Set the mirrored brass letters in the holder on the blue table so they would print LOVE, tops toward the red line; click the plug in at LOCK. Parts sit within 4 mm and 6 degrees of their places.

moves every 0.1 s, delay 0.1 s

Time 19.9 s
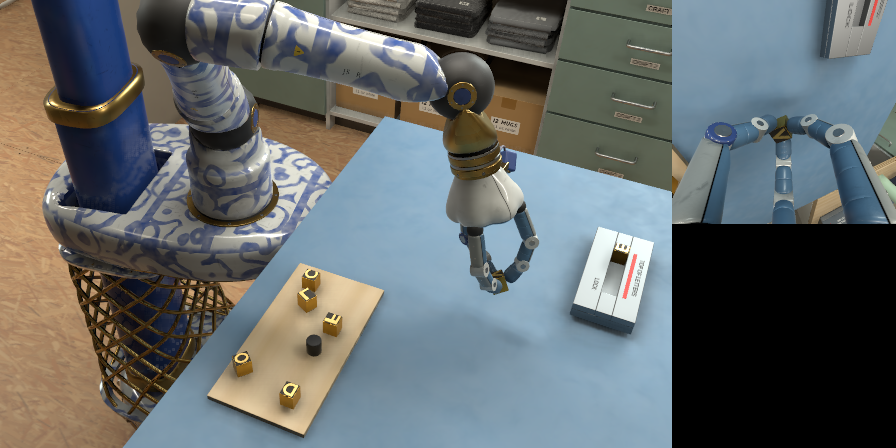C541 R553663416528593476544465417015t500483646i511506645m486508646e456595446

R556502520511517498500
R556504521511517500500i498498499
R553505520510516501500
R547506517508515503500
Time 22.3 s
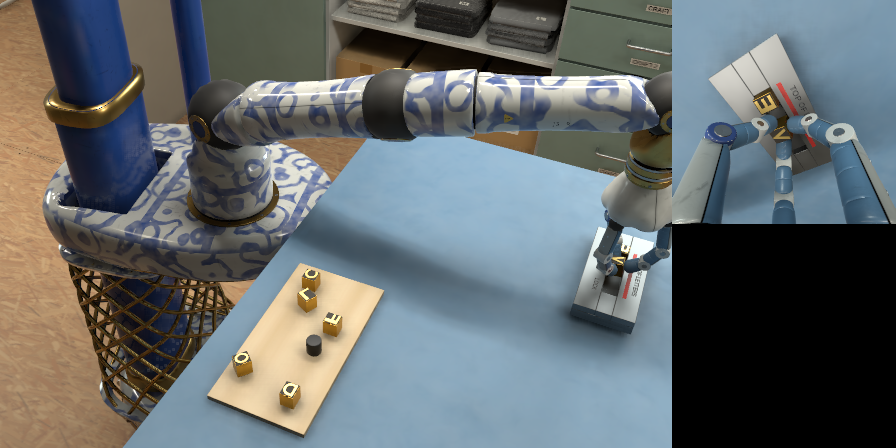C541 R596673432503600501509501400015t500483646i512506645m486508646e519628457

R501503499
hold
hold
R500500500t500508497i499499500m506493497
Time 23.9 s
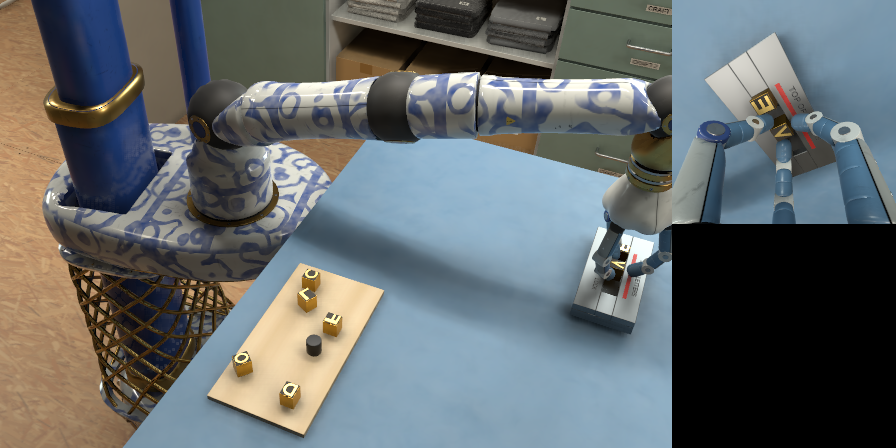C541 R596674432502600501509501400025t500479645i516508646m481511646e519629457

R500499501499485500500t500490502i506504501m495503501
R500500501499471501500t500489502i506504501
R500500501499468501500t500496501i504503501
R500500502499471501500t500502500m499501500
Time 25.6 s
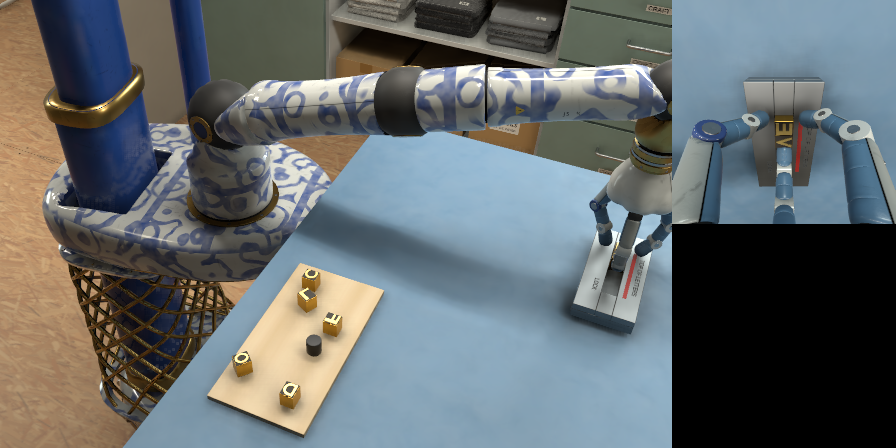C541 R599674440501600499556499418040t500473647i523513647m475515647e522630461

R499493497t500506498i493496497m508495497
R498490498499500499500t500507497i490494495m512493495
R497489499499501498500i491495496m511494496
R486488495499504496500t500503499i496498499m505497499
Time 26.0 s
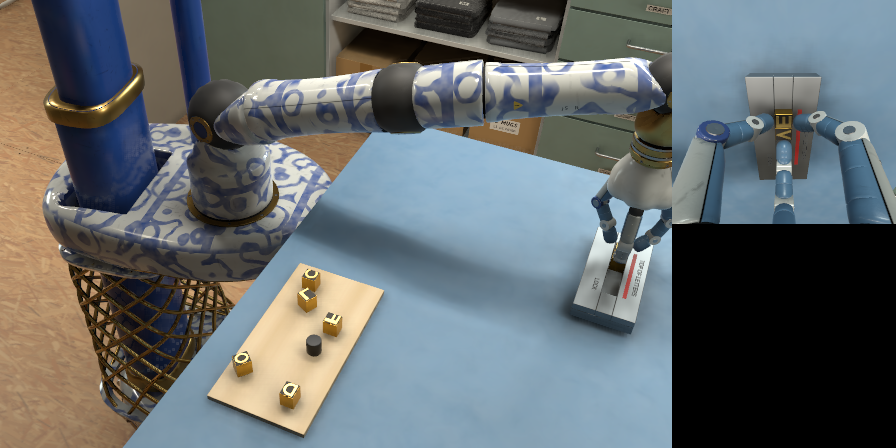C541 R598671439503600498556497418023t500480644i516509643m483510644e521628461

R472487490498508495500t500502500m502499500
R456487486498511493500t500495503i506504504m494503504
R446490484497514490500i507504504e421450475
R439493482497516489500e418452490
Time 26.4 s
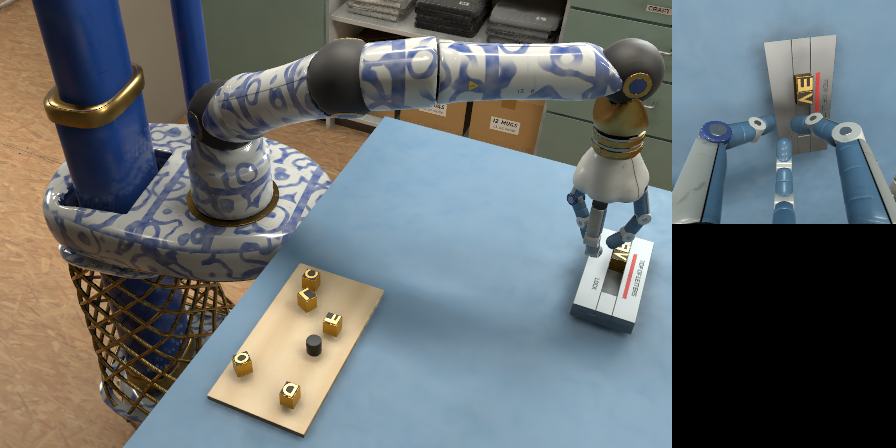C541 R585666434512599493544489411022t500480645i516509644m484509645e501614448

R436495483498516490500
R437496483498516492500
R438497482498516493500
R439498482498516494500
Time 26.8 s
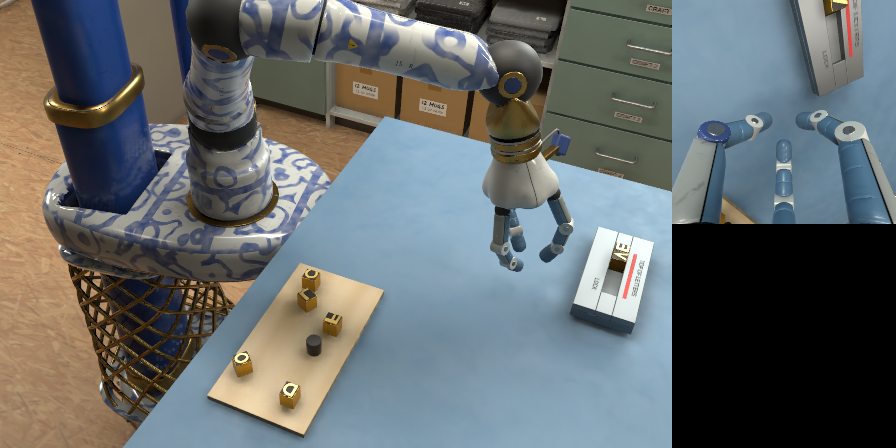C541 R558664426524596483519479404030t500477647i520512647m480511646e467594449

R438498482498517495500
R438498482498517497500e459482536
R440499482498516498500e465488532
R440500481499516500500e471492529
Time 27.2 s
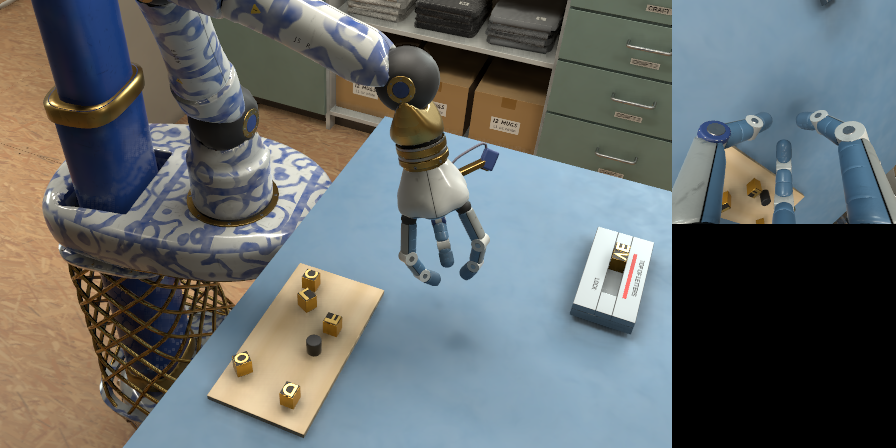C541 R528664417525593472490474404030t500477647i520512647m480511646e442583468

R439500481499517502500e475495525
R440501481499517503500e477498521
R441502481500517503500e480500518
R441502481500517502500e481501515
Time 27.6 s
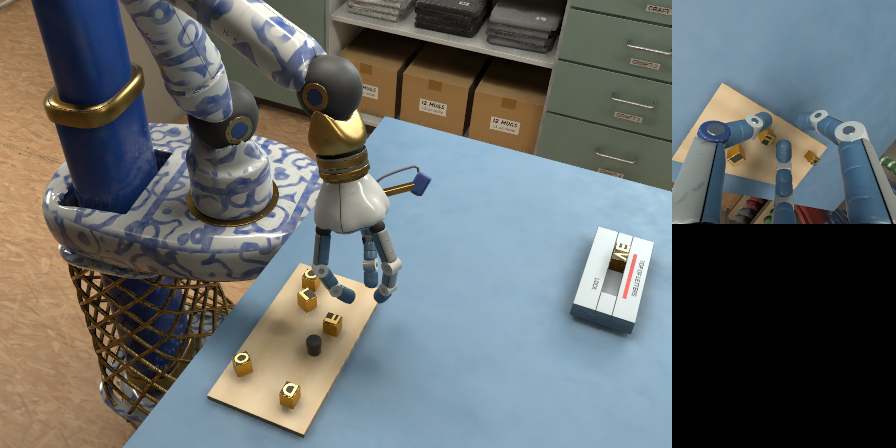C541 R505665410516593467470473409030t500477647i520512647m480511646e433582475

R440503481500516501500e482501514
R443504481500515500500e484502511
R449506482500514500500e486504508
R460508485500511500500e490504503
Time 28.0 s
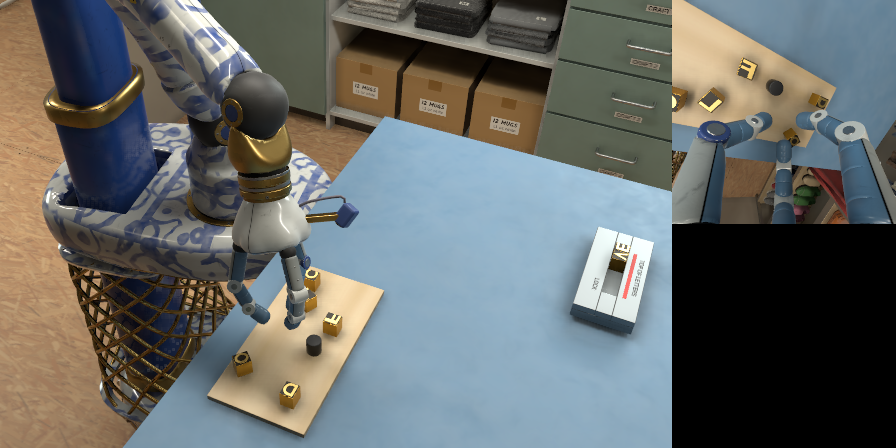C541 R480667401508593464450473418030t500477647i520512647m480511646e424583481

R472509488500508499500
R484506492500505499500
hold
hold
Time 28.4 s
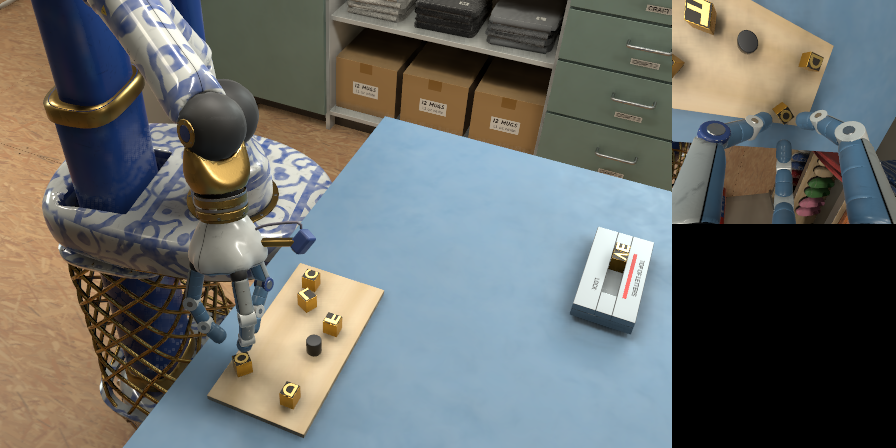C541 R469670397506593464441475423030t500477647i520512647m480511646e420584482

R500503495510500502500
R501507490520499504500
R503510488524499505500
R502510491523499505500
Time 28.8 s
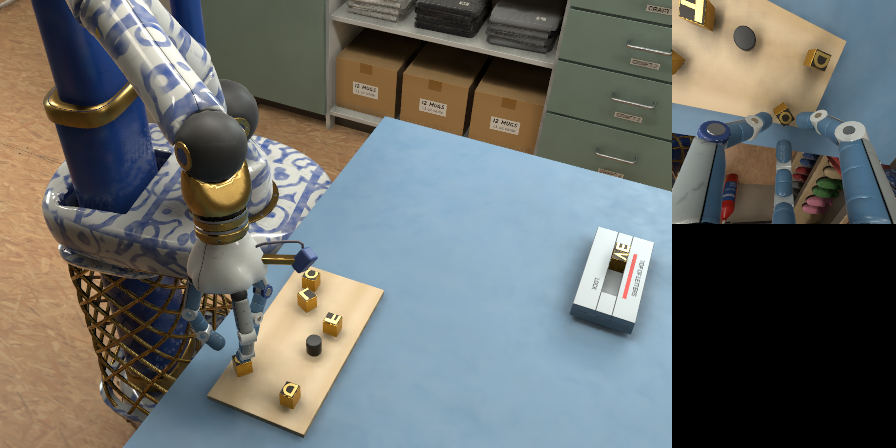C541 R469672394502599487442491419030t500477647i520512647m480511646e422590466

R501511495514500503500
R501511498
R500507501500500500500
R500505500t500503500i497499500m502499500
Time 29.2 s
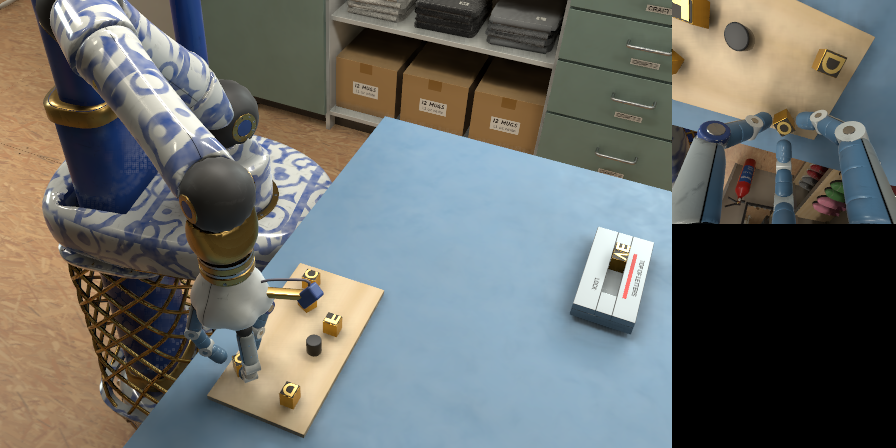C541 R470676393500600500443500418030t500477647i520512647m480511646e423594456

R500503500t500505500i495497500m504498500
R500501500t500505500
Rt500505500i495497500m504498500
Ri495497500m504498500
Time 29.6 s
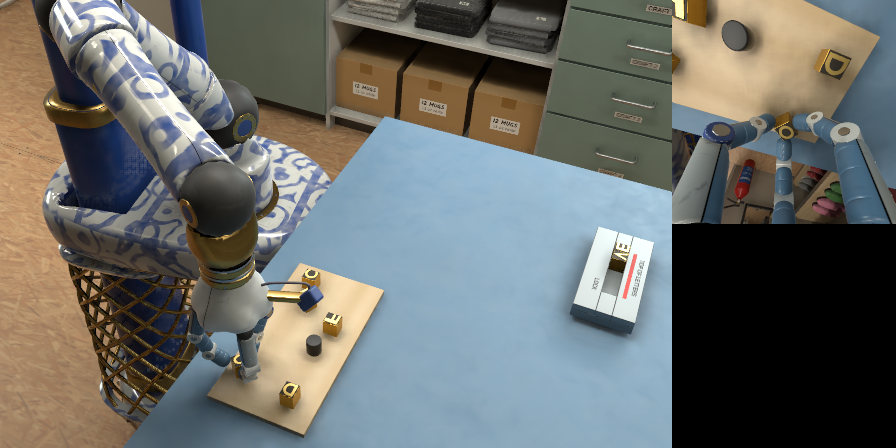C541 R469677393500600500443500418022t500481647i516510647m483510647e422595456

Rt500501500i499499500m501500500
Rt500504498i495497497m505497498
Rt500508496i491494494m509495495
R500496500t500510495i488493493m511493494
R500490500
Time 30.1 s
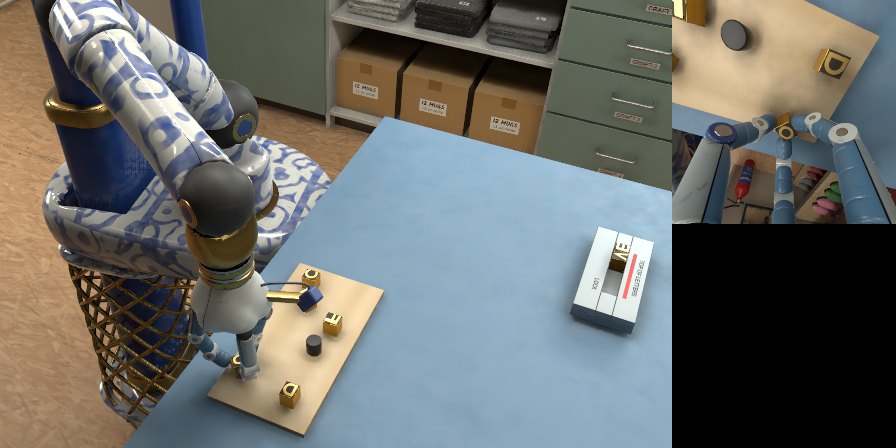C541 R469677393500600500443500418019t500483647i515509647m485509647e422595456

R501485500
R503483501500501500500
R515483505497503500500
R530484510493506498500e513487513
